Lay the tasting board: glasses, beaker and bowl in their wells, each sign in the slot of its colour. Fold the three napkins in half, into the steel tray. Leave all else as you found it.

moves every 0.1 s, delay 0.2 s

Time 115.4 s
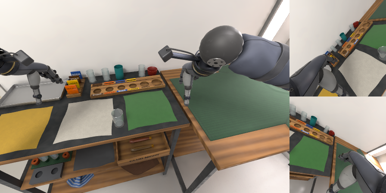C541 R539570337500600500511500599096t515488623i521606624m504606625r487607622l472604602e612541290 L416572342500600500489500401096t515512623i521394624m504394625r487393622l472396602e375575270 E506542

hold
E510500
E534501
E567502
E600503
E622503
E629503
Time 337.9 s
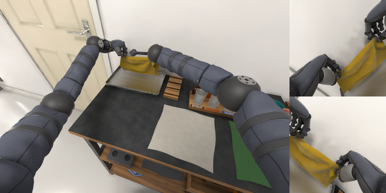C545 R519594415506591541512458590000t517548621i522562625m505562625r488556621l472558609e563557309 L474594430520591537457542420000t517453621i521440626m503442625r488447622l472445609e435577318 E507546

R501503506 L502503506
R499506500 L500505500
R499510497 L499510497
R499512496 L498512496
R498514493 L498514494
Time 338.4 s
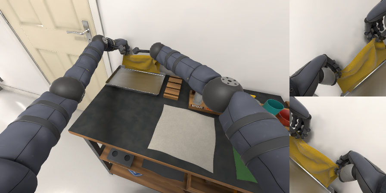C545 R521596422506591542512458590000t517548621i522562625m505562625r488556621l472558609e555558309 L476596436520591537458542420000t517453621i521440626m503442625r488447622l472445609e444568322 E507546

R497515490 L497515491
R497514488 L497515488
R496512487 L496513486
R496511486 L496511485
R496512485 L495511485
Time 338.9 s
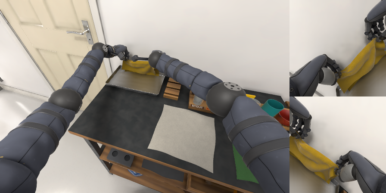C545 R519603418506591542512458590000t517548621i522562625m505562625r488556621l472558609e559563309 L474604432520591538458542420000t517453621i521440626m503442625r488447622l472445609e439578319 E507546

R496512486 L496511486
R496512486e508503499 L496512486
R496512486 L496512486
R496511485 L496511486
R496512485 L496511486
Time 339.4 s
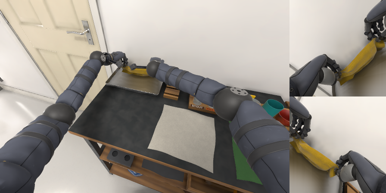C545 R517610410506591542513458590000t517548621i522562625m505562625r488556621l472558609e565566308 L472610425520591537458542420000t517453621i521440626m503442625r488447622l472445609e431589312 E507546

R496511486 L495512486
R496512486 L496512485
R496512486 L496512485
R496511486 L496511486
R495511486 L496511486
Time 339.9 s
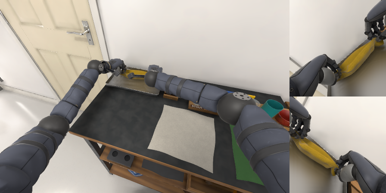C545 R515617402506591542512458590000t517548621i522562625m505562625r488556621l472558609e569570307 L470617417520591538458542420000t517453621i521440626m503442625r488447622l472445609e425597306 E507546

R496509486 L496508486
R496505487 L496506487
R498503490e502499501 L497503490
R498502493 L498502493
L499500497
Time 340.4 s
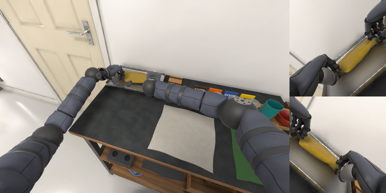C545 R512622395506591542512458590000t517548621i522562625m505562625r488556621l472558609e572574305 L467622409520590538458543420000t517453621i521440626m503442625r488447622l472445609e420602299 E507546

hold
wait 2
Rt501514493i498486495m500493497r500501500l500502500 Lt501482491i499517493m501506497r500498500l500498500
Rt499499499i499495498m500499498r500507501l500507500 Lt500499498i500506497m501498499r500491500l499492501
Rt498481503i499506500m499507500r500513500l500513500 Lt498517502i500494499m501490500r500487500l500486501
Rt499475504i500510500m499510500r500510500 Lt498524503i500489500m500488501r500484500l501484500
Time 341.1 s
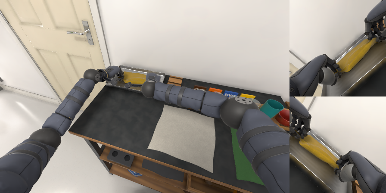C545 R512622393506591542512458590000t517548621i522562625m505562625r488556621l472558609e572573306 L467622408520591537458542420000t517453621i521440626m503442625r488447622l472445609e419603298 E507546

Rt499476503i500512501r500509500l501509500 Lt498525503i500487500m500489501r500488500
Rt500488501i500506500r500505500 Lt499513501i500493500m500495500l501494499
R500501499t499492501i500501500 Lt500508501i500498500
Rt499493501l500501500 Lt500506501l500499500
Lt500506501
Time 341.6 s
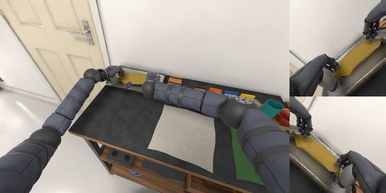C545 R512622393506591542512458590031t515526623i521572625m504571625r488570622l473573609e572573306 L467621408520590538458543420031t515475623i521429625m504428625r487428622l473427609e419603298 E507546

Rt499493501 Lt500506501
Rt500492501 L500502499t500507501
R500502499
R500501498 L499502499
R499501498t499492501 L499502498t500506501
R499501498t499492501 L499502497t500506501
R499501497t499493501 L499501497
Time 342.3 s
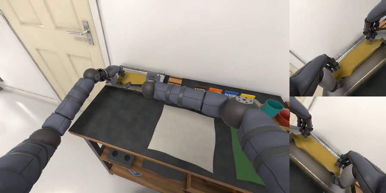C545 R512621393506591542513458590034t515523624i521571625m504572625r488572622l473573609e572573306 L467621408520590538458543420034t515478624i521428625m504429625r487428622l473426609e418603298 E507546

R499500497t499494501 L498501497
R499499497t500495501 L498500497
R499498496t500496501 L499498497
R499496496 L499495496t500503501
R498493495t500488500i500510500m500510500r500510500l500510500 L499492495t500511500i500491500m500491500r500491500l500491500
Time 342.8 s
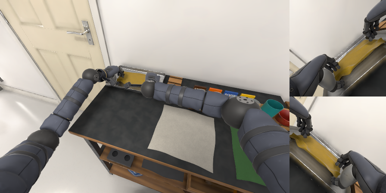C545 R511620391506591542513458590038t515519625i521571625m504572625r488572622l473573609e573573306 L466621406520591537458542420037t515480625i521428625m504429625r487428622l473426609e417604297 E507546

R499489494t500485499i500518500m500518500r500518500l500515500 L498490494t500514499i500483500m500482500r500486500l500486500
R498486492t500488499i500517500m500517500r500517500l500515499 L498487492t500513499i500483500m500483500r500486500l500486499
R497483491 L497482490r500489499
R496480488i500504500 L496479488
R496477486t501498500l500502500e504489502 L496477486
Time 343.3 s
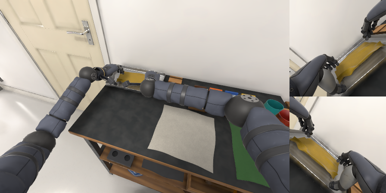C545 R510615388506591542512458590068t514506625i521588625m504589625r487589622l472589609e575571306 L465615402520591538458543420067t515494625i521412626m504412625r487414622l472412609e415603295 E507546

R495478485t501500500e504487502 L496478485r500499500
R496482485l500501500 L496481485
R497486488 L496486488
R497491491 L498492492t500499500
R498496495 L499496495
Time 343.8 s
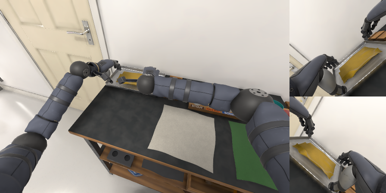C545 R508604380506591542512458590072t515503624i521590625m504590625r487590622l472591609e577566306 L463604395520590538458543420072t515497624i521410625m504410625r487409621l472410608e409602293 E507546

hold
hold
L500500500
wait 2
R501500503 L501501504499500500500
R503501508499500500500 L503502508498500501500
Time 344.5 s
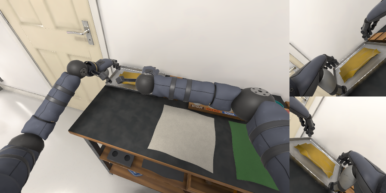C545 R507603379506591542512458590072t515503624i521590625m504590625r487590622l472592608e577565306 L462602393520591537458542420072t515497624i521410625m504410625r487409621l472410608e407601292 E507546

R504503514497500500500 L504503513498500501500
R505504518496500500500 L505503518497500502500
R507504522496500501500 L507504522496499502500
R508504525496499501500e494496502 L508504524496499502500
R508505526495499501500 L508505525496500502500
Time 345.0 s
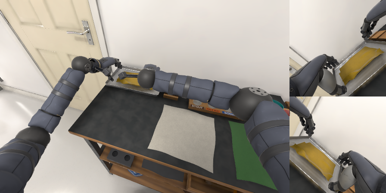C545 R509604385506592538513462592072t515503624i521590625m504590625r487590622l472592608e576565307 L464604400518593533457538418072t515497624i521410625m504410625r487409621l472410608e411599297 E507546

R507504526495500501500 L507505525496500503500
R507505525495500500500 L507505525496499503500
R507505525496499500500 L508505525496499502500
R508506525496499501500 L508506524496499502500
R508509524496500501500 L507508523497499502500
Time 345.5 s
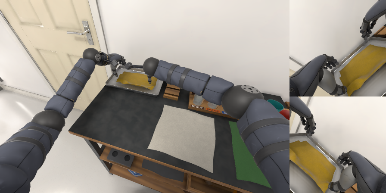C545 R513607399505596528512471595072t515503624i521590625m504590625r487590622l472592608e570564308 L468607413514596525456529415072t515497624i521410625m504410625r487409621l472410608e423592308 E507546

R506514520 L506514519498500502500
R504518515 L504519513
R502520508 L502520507
R501519502 L500519502
R501515500 L500515500
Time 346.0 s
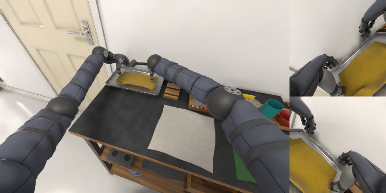C545 R517614409503597524512476596072t515503624i521590625m504590625r487590622l472592608e560566308 L471615423511597521456523413072t515497624i521410625m504410625r487409621l472410608e435583316 E507546

R500511500500500500500 L500510500
L500505500
hold
hold
hold
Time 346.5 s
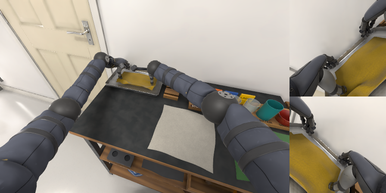C545 R517621410503597524512476596072t515503624i521590625m504590625r487590622l472592608e557569307 L471621423511597521456524413072t515497624i521410625m504410625r487409621l472410608e437584316 E507546

hold
R500500500
hold
R500501500
hold
R500501500
R500502500
L500501500
R501503500
L501500500
